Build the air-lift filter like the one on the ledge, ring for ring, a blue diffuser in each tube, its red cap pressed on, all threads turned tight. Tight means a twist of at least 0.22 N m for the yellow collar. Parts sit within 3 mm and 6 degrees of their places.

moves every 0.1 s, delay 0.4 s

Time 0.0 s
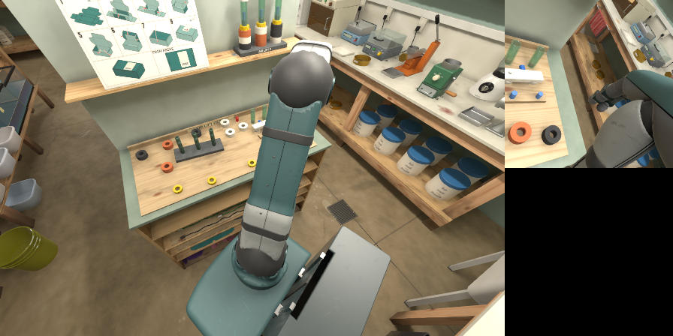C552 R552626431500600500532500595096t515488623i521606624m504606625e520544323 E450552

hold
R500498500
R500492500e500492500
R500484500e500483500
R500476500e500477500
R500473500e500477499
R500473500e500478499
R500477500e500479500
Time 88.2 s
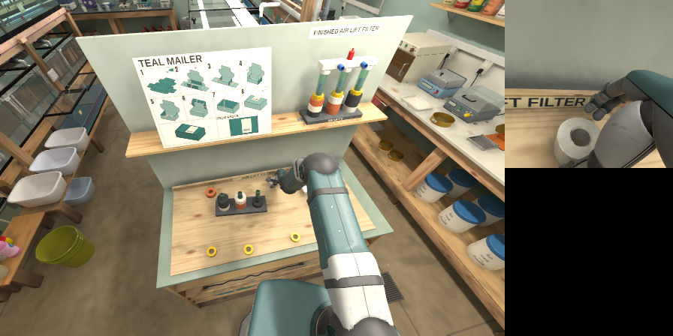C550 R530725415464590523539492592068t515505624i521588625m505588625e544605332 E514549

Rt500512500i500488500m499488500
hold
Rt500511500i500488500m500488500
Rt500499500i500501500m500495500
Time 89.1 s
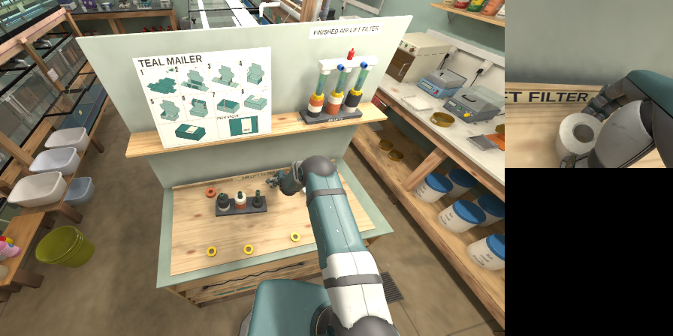C550 R530726415464590524539491592051t515512625i521579626m504578626e544606333 E514549

Rm501486497
hold
hold
R499494499
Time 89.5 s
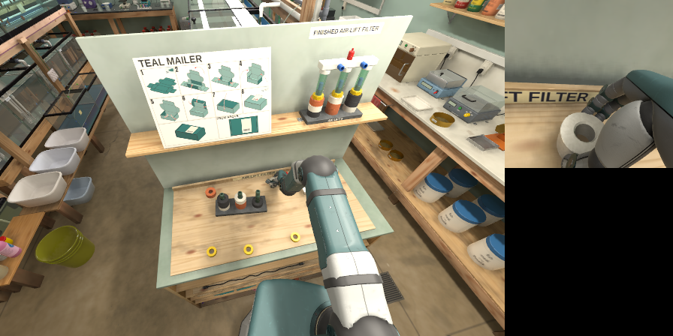C550 R530726415464590524539491592047t515515624i521578625m504578625e544606333 E514549

R498483497
R494470492500499500500t503535491i499477495m500487497
R489461484500498500500
R485458478500497500500t503534491i499478495m500488497
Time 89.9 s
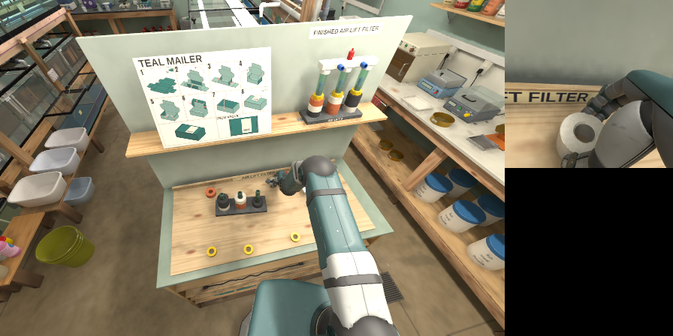C550 R530726415464590524539491592047t515515624i522577625m504577625e544605333 E514549

R482459474500496500500t503533491i499479495
R480461471500496500500t503532492m501489497
R478463469499495500500t503531492i499480495
R477464468499495500500
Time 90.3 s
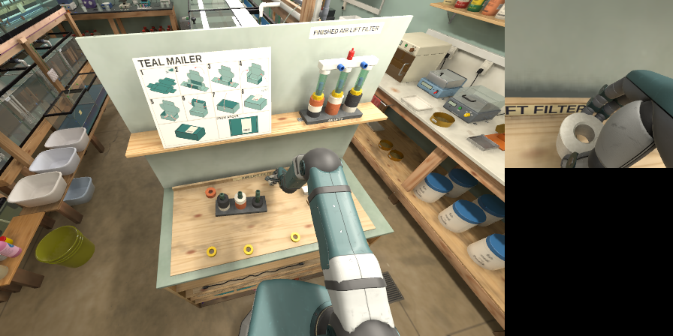C550 R528716412464590524538491592047t515515624i522577625m504577625e543595330 E514549

R476467466499494500500i498480496
R475472465500494500500
R474480464500494500500
R478492470500495500500
